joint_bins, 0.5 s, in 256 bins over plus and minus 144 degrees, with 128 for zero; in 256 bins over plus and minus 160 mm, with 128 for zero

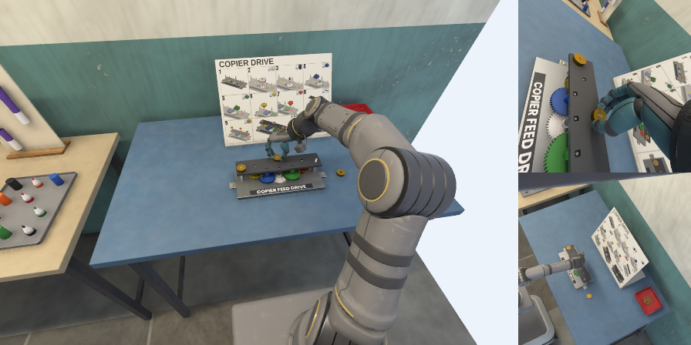R joints 37 26 33 90 22 49 -69, 544 2 74, 0 -1 -100, 67 74 -1, 19, tips 12 23 104, 20 54 105, 5 55 105. Torso joints 441. Base. Head -9 47. Camera 19 145 573, 68 -11 -73, -16 -99 0

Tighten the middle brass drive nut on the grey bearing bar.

100 120 105 137 94 116 201 13 129 130 127 128 127 128 128 127 127 128 128 128 128 128 128
